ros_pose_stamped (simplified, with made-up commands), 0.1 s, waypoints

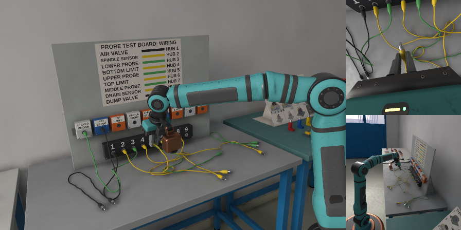R 717 227 146, 35 -12 -93, -33 -94 0, 13. Base. Camera 12 948 582, 61 -74 -30, -78 -62 -5
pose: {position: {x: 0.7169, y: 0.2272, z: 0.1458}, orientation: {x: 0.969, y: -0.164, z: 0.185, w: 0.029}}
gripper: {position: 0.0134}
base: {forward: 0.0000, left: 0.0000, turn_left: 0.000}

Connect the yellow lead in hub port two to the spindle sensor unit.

pose: {position: {x: 0.7762, y: 0.1459, z: 0.1985}, orientation: {x: 0.966, y: -0.171, z: 0.190, w: 0.033}}
gripper: {position: 0.0000}
base: {forward: 0.0001, left: 0.0000, turn_left: 0.000}
